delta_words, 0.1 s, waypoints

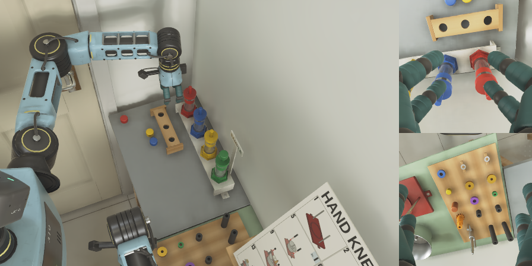R -99 1025 270, 0 100 0, -8 0 100, 112, tips 19 -66 131, 19 66 131, -19 66 131, -19 -66 131. L -36 1077 797, 1 100 1, -23 -1 97, 43, tips 18 30 131, 19 -29 131, -19 -30 131, -19 29 131. Base. Camera 1308, 4 85 52, 100 -5 0

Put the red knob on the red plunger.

R right 0 tipaway 0i500500500m500500500 L left 40 down 16 away 11 cw 4i500500501m500499499r500500500 B500499500
